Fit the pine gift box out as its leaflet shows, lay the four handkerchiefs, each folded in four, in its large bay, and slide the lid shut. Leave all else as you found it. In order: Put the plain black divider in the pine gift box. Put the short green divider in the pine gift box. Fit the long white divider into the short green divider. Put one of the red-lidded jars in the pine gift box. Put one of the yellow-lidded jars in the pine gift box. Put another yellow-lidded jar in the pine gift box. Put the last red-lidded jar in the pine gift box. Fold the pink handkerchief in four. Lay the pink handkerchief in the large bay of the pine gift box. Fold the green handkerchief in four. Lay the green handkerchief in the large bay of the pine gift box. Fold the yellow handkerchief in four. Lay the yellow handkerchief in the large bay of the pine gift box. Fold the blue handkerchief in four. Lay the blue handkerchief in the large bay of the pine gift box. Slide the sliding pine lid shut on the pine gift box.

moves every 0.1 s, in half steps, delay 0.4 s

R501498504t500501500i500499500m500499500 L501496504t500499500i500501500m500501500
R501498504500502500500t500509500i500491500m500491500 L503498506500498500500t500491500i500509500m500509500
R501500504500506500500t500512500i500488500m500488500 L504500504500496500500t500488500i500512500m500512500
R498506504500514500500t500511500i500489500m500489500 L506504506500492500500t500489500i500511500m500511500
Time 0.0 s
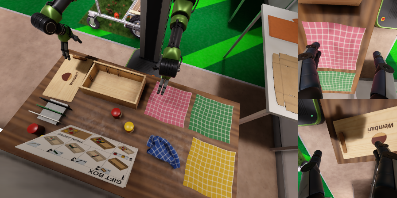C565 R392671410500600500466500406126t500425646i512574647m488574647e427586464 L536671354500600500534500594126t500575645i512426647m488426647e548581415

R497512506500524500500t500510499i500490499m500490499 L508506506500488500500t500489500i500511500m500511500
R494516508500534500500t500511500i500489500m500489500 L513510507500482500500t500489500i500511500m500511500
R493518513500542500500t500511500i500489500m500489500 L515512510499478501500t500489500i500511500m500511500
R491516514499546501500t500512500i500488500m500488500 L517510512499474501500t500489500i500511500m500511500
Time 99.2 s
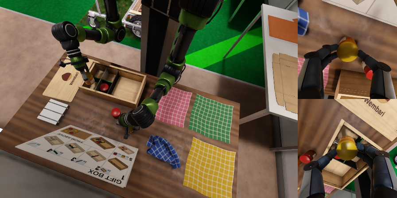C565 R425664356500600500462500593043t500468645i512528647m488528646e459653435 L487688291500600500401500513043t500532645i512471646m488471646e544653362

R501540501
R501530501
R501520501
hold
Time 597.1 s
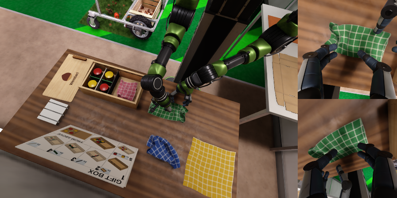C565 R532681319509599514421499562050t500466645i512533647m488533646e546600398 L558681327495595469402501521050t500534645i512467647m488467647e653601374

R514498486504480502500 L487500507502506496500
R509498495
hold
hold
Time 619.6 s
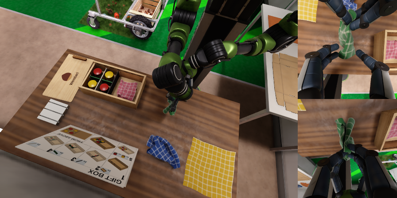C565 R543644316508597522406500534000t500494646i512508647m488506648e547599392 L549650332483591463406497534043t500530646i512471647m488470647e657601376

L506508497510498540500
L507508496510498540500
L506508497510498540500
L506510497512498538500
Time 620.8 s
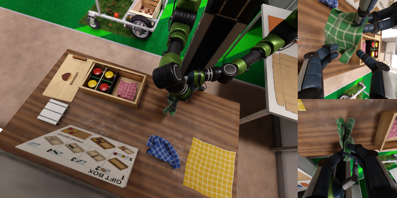C565 R543644316508597522406500534000t500494646i512508647m488506648e547599392 L550653331434572477425439527044t500531646i512470647m488470647e669600384

hold
hold
hold
L500500503
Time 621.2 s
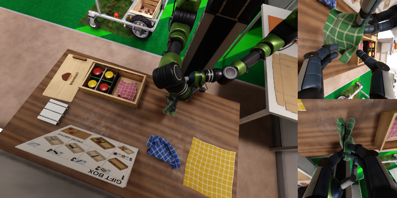C565 R543644316508597522406500534000t500494646i512508647m488506648e547598392 L550653331431569478428436526044t500531646i512470647m488470647e669600385

hold
hold
hold
hold
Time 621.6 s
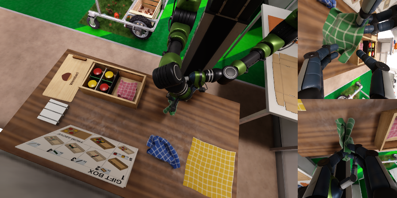C565 R543644316508597522406500534000t500494646i512508647m488506648e547599392 L550653331431569478428436526044t500531646i512470647m488470647e669600385

hold
hold
hold
hold
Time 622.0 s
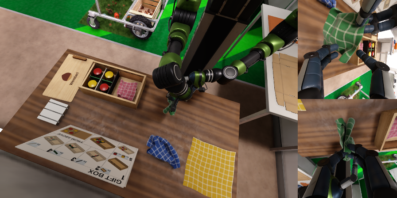C565 R543644316508597522406500534000t500494646i512508647m488506648e547599392 L550653331431569478428436526044t500531646i512470647m488470647e669600385

Lt500494500i500505500m500506500
hold
Lt500494500i500505500m500506500
Lt500494500i500505500m500506500
Lt500494500i500505500m500506500
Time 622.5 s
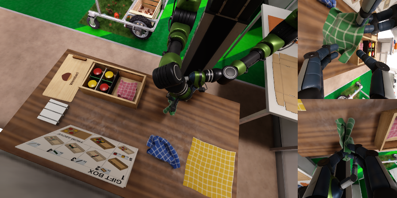C565 R543644316508597522406500534000t500494646i512508647m488506648e547599392 L550653331431569478428436526044t500531646i512470647m488470647e669600385

Lt500494500i500505500m500506500
Lt500494500i500505500m500506500
Lt500494500i500505500m500506500
Lt500494500i500505500m500506500
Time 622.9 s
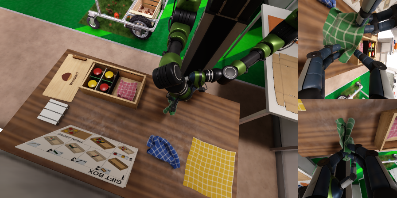C565 R543644316508597522406500534000t500494646i512508647m488506648e547599392 L550653331431569478428436526029t500523646i512476647m488477647e669600385

Lt500494500i500505500m500506500
Lt500494500i500505500m500506500
Lt500494500i500505500m500506500
Lt500494500i500505500m500506500
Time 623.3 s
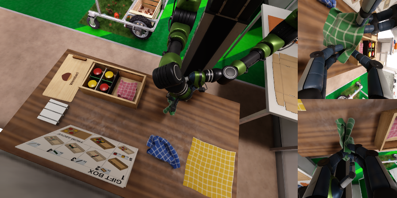C565 R543644316508597522406500534000t500494646i512508647m488506648e547599392 L550653331431569478428436526016t500516646i512482647m488484647e669600385

Lt500494500i500505500m500506500
Lt500494500i500505500m500506500
Lt500495499i500506500m500507499
Lt500495499i500506500
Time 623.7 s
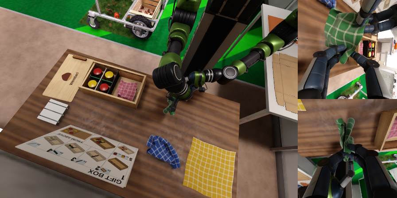C565 R543644316508597522406500534000t500494646i512508647m488506648e547599392 L550653331431569478428436526002t500509646i512488647m488491647e669600385

Lt500497498i500507499
Li500508499m500504498
Lt500489495i500508496m500510496
Lt500482491i500512494m500515493
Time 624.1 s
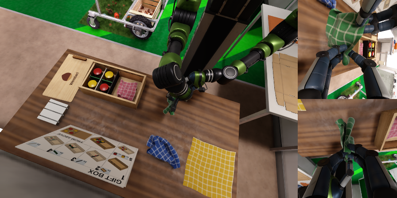C565 R543644316508597522406500534000t500494646i512508647m488506648e547599392 L550653331431569478428436526000t500506647i512492648m488494649e669600385

Lt500476487i500516491m500519490
hold
hold
hold
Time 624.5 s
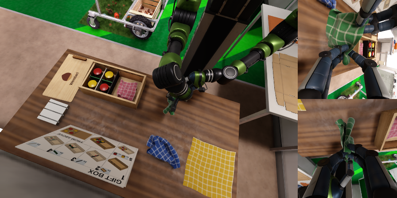C565 R543644316508597522406500534000t500494646i512508647m488506648e547599392 L550653331431569478428436526000t500506647i512494648m488495648e669600385

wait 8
L500498503500502497500
L500496503499502493500
L498492504499502487500
L498490504496502482500
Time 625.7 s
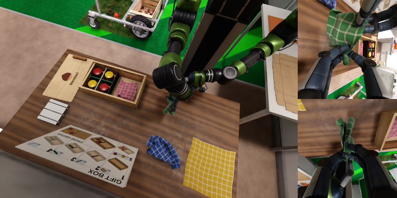C565 R543644316508597522406500534000t500494646i512508647m488506648e547599392 L550653331431569478428436526000t500505646i512495647m488495648e669600385

L498488507495504474500
L498486507495504469500
L498484507495504466500
L498484504494504464500
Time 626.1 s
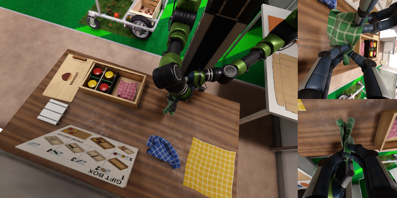C565 R543644316508597522406500534000t500494646i512508647m488506648e547599392 L550653331434572478425439527000t500505646i512495647m488495648e669600384

L498484504494502464500
L497484503494502464500
L498486504495502463500
L497484503497502465500
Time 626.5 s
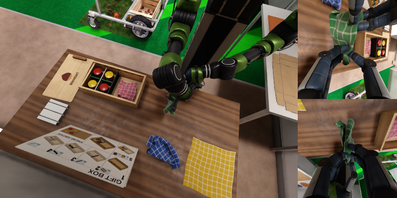C565 R543644316508597522406500534000t500494646i512508647m488506648e547599392 L549651332447581477417454531000t500505646i512495647m488495648e668601383

L498486504497500465500
L498484504497500465500
L498484504497500467500
L500486503496500470500
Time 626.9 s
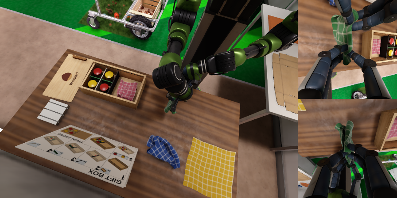C565 R543644316508597522406500534000t500494646i512508647m488506648e547599392 L549649332464590475410473533000t500505646i512495647m488495648e663601380

L500490503498500477500
L499492501499500484500
L501496501
hold
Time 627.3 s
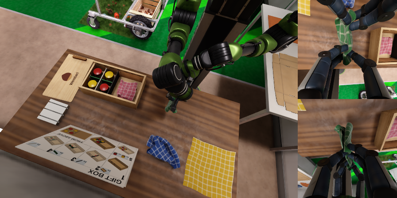C565 R543644316508597522406500534000t500494646i512508647m488506648e547599392 L549647333481595474406491534000t500505646i512495647m488495648e656601376

hold
hold
hold
hold
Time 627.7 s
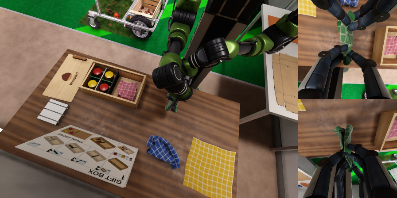C565 R543644316508597522406500534000t500494646i512508647m488506648e547599392 L549646333490596473406500534000t500505646i512495647m488495648e651601374

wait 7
L501500501497502500500
R500498500496498501500 L500502500496502501500
R500498497491498503500 L499504496493502507500
R499498496487500504500 L499506493490502510500
R499498493483500505500 L499508490488502514500
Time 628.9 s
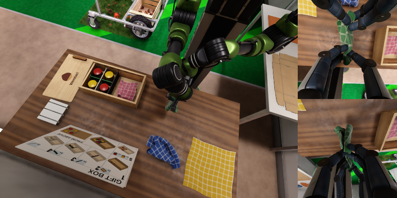C565 R543644316508597522406500534000t500494646i512508647m488506648e547599392 L549646333490596473406500534000t500505646i512495647m488495648e651601374

R499496490480500508500 L498510486484502515500
R499496490479500509500 L498512486483502517500
R497496489477500508500 L496514484483504517500
R496498490477500508500 L496512484484504518500
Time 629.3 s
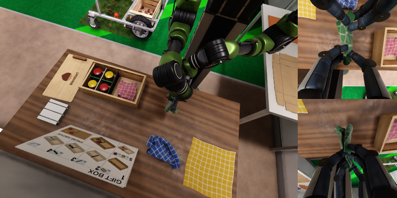C565 R542644315507598517406500534000t500494646i512508647m488506648e547599393 L549647332486594469406498535000t500505646i512495647m488495648e652601374

R496498490477500508500 L498514483484504518500
R496498490476500509500 L496512482483504519500
R497496489476500509500 L496514482481504518500
R497498489476500509500 L496512482483502517500
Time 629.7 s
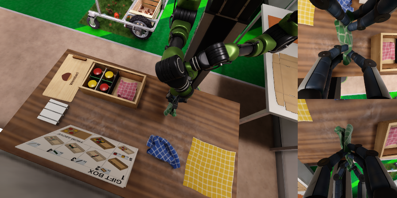C565 R542643313502600505406500534000t500494646i512508647m488506648e548600397 L547649329477589461408493537000t500505646i512495647m488495648e656601376

R497496489477500508500 L496512482481502515500
R496498490477500508500 L495512480481502515500
R496496490477500508500 L493514479481502515500
R496498490477500508500 L493514479481502515500
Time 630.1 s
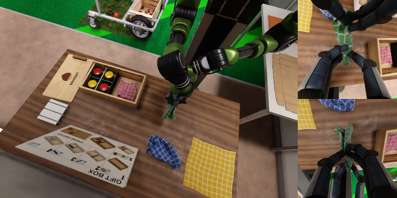C565 R541643310497600492406500534000t500494646i512508647m488506648e550601402 L546651325468582454409487540000t500505646i512495647m488495648e660601377

R497496489477500508500 L493514479481502515500
R499498490476500509500 L493512479481502515500
R497498491476500509500 L494512476480502514500
R497498491476500509500 L494512476480502514500
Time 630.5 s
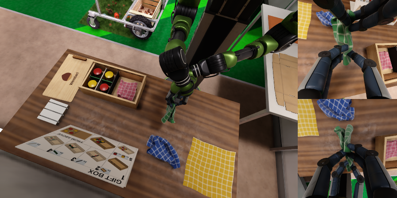C565 R540643308493598479406500534000t500494646i512508647m488506648e551601407 L545653321460574446411484543000t500505646i512495647m488495648e661601378

R496496490477500508500 L494512476480502514500
R497498489477500508500 L492510474480502514500
R497498489477500508500 L494510473480502511500
R497498489476500506500 L492508472480502511500
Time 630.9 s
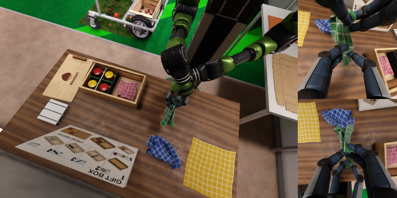C565 R539643306488593467406500534000t500494646i512508647m488506648e553601412 L543655317454564439413481546000t500505646i512495647m488495648e661601378

R496498490476500506500 L492508472479502509500
R496498490474500508500 L491508473479502509500
R496498490476500509500 L492506472479502509500
R497498491476500509500 L492506472479502509500
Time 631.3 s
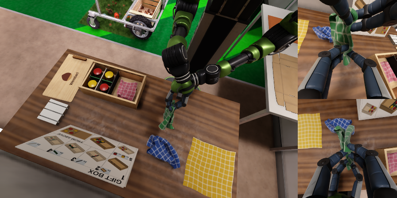C565 R538642303484588455406500534000t500494646i512508647m488506648e554601416 L542657313449554433415480549000t500505646i512495647m488495648e659601377

R499498490477500508500 L492504472479502509500
R497500491480500508500 L491504473481500509500
R499500493481500507500 L494504476483500508500
R499498496486500505500 L496502482487500507500
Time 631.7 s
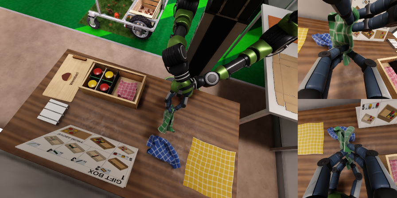C565 R537642301480580443406500534000t500494646i512508647m488506648e555601421 L540659308445543428417482553000t500505646i512495647m488495648e655601375

R500498497490500504500 L497502489490500504500
hold
hold
L503498500
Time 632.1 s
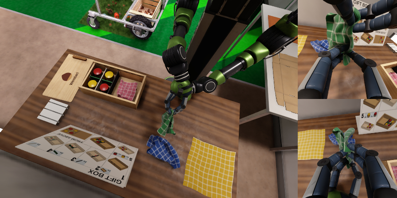C565 R537642299477572435406500534000t500494646i512508647m488506648e556601424 L538659303443533425418483555000t500505646i512495647m488495648e651601373

hold
hold
hold
hold
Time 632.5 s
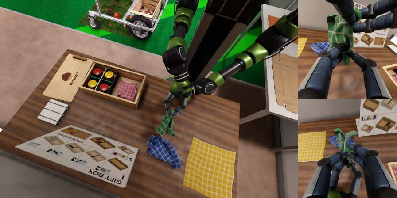C565 R537642298476570432406500533000t500494646i512508647m488506648e556601425 L538659302442529424418484555000t500505646i512495647m488495648e649601372

hold
hold
hold
hold
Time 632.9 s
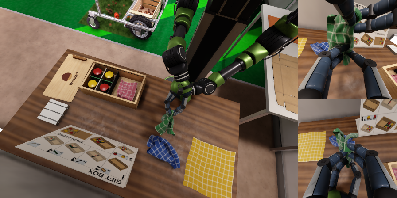C565 R537642298476570432406500533000t500494646i512508647m488506648e556601425 L538659302442530424418484555000t500505646i512495647m488495648e649601372

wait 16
Lt500479488i500514493m500518491
Lt500489492i500506495m500509494
Lt500506498i500493499m500494498
Lt500516500i500485500m500485499
Lt500518501i500484501m500484500
Li500488501
Lt500505500i500495500m500494500
Li500499500m500499500
hold
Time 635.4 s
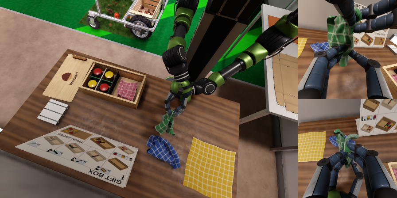C565 R537642298476570432406500533000t500494646i512508647m488506648e556601425 L538659302442530424418484555010t500514645i512487646m488487646e649601372

L497500497
L494502494
L492502491
L493504493
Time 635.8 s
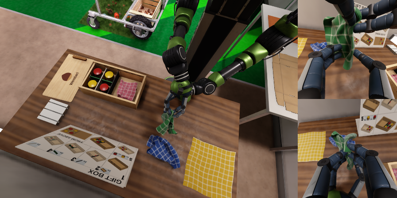C565 R537642298476570432406500533000t500494646i512508647m488506648e556601425 L538659302442529424418484555026t500522646i512479646m488479647e649601372

hold
L499500499
hold
hold
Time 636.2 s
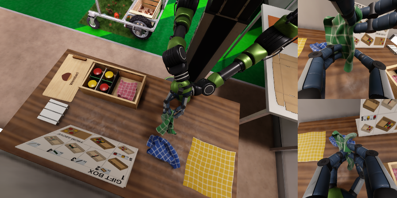C565 R537642298476570432406500533000t500494646i512508647m488506648e556601425 L537660301442529424418484555026t500522646i512479646m488479647e647601371

hold
hold
hold
hold
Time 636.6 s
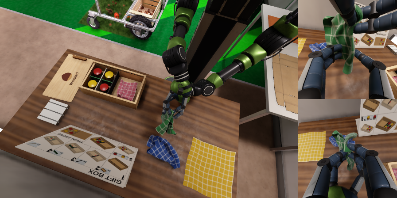C565 R537642298476570432406500533000t500494646i512508647m488506648e556601425 L537660300442529424418484555026t500522646i512479646m488479647e646601370

hold
hold
hold
hold
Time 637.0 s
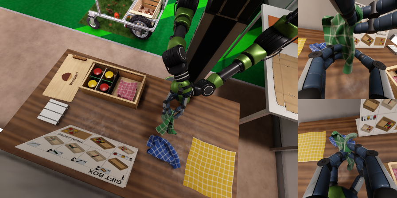C565 R537642298476570432406500533000t500494646i512508647m488506648e556601425 L537660300442529424418484555026t500522646i512479646m488479647e646601370

hold
Lt500497500i500502500m500503500
Lt500495500i500505500m500505500
Lt500495500m500505500
Lt500495500i500505500m500505500
Lt500495500i500505500m500505500
Lt500495500i500505500m500505500
Lt500495500i500505500m500506500
Lt500495500i500505500m500506500
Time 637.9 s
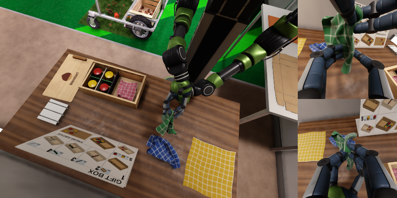C565 R537642298476570432406500533000t500494646i512508647m488506648e556601425 L537660300442529424418484555018t500518646i512482647m488483647e646601370

Lt500495500i500505500m500506500
Lt500495500i500505500m500506500
Lt500495500i500505500m500506500
Lt500494500i500506500m500507500
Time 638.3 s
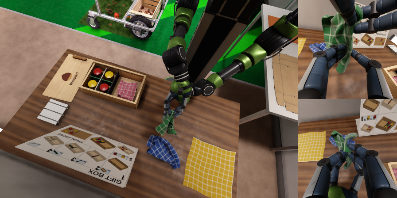C565 R537642298476570432406500533000t500494646i512508647m488506648e556601425 L537660300442529424418484555007t500513646i512488647m488489647e646601370

Lt500497499i500506499
Lt500498499i500508499m500506498
Lt500489495i500508496m500510495
Lt500481491i500512494m500515492
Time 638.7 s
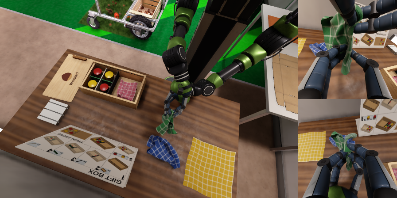C565 R537642298476570432406500533000t500494646i512508647m488506648e556601425 L537660300442529424418484555000t500509646i512492647m488493648e646601370

Lt500475487i500516491m500519490
Li500517491m500519490
hold
hold
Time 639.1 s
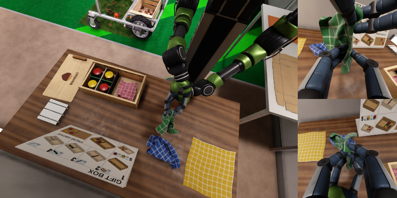C565 R537642298476570432406500533000t500494646i512508647m488506648e556601425 L537660300442529424418484555000t500510647i512495648m488495649e646601370

hold
hold
hold
hold
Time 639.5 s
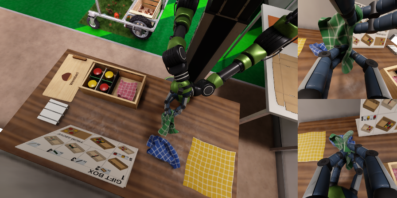C565 R537642298476570432406500533000t500494646i512508647m488506648e556601425 L537660300442529424418484555000t500508647i512494647m488496648e646601370

hold
hold
R500498503501500499500 L503498503503500500500
R501498504504500499500 L503498506504500499500
R503498506509500497500 L505496511507500496500
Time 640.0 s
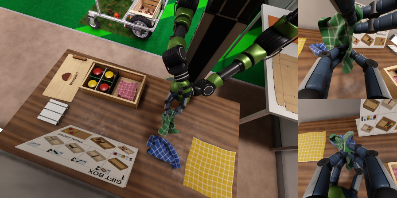C565 R537642298476570432406500533000t500494646i512508647m488506648e556601425 L537660300442529424418484555000t500508647i512494647m488496648e646601370

R504498507513500496500 L507494516510500496500
R505496509516500493500 L509494521514500495500
R505496511519500493500 L512494524519498493500
R505498514521500493500 L513494529520498492500
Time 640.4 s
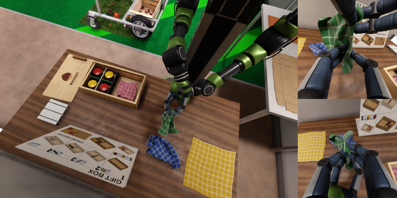C565 R537642299476570433406500533000t500494646i512508647m488506648e556601425 L537660300443531424418483555000t500508647i512494647m488496648e647601370

R505498514523502492500 L513490529520498492500
R505498514523502492500 L513490529520498492500
R505498514523500492500 L512490527520498492500
R505498514523500492500 L512490527521498491500
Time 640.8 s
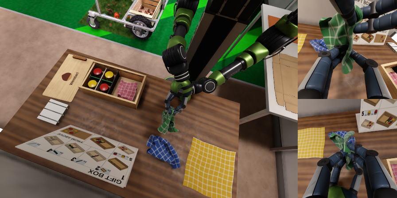C565 R537642300479576439406500533000t500494646i512508647m488506648e556601423 L538660303444538427418482554000t500508647i512494647m488496648e650601373

R504498513523500492500 L512490527521498491500
R504496513523500492500 L511490529520498489500
R504496513523500492500 L512490527519498488500
R505498514523500492500 L509488527517498486500
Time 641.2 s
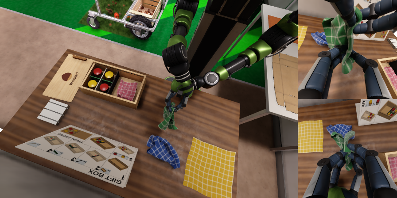C565 R538642302482584449406500534000t500494646i512508647m488506648e555601419 L540659308447549431416480551000t500508647i512494647m488496648e655601375

R505498514523500492500 L511488526519496485500
R505498514523500492500 L511488526519496485500
R505498514523500492500 L512488524519496485500
R507498513523500492500 L511488526519498485500
